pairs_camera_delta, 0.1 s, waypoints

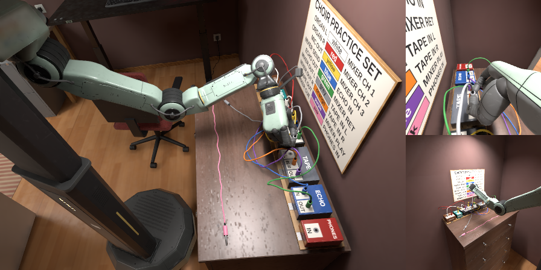R 304 17 807, 60 67 44, -37 71 -59, 0, tips 22 43 129, 24 69 131, 8 54 75, -13 52 67. Base. Camera 797, -12 -64 -76

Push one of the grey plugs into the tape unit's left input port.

position x=+5 y=+14 z=+21 rotation rx=+1.4 ry=+1.1 rz=-0.3 thumb thumb_x=+3 thumb_y=+21 thumb_z=-12 index index_x=+4 index_y=-19 index_z=-12 middle middle_x=+0 middle_y=+0 middle_z=+1 ring ring_x=+0 ring_y=+0 ring_z=+0 | base forward=-1 left=+0 turn_left=+0.0
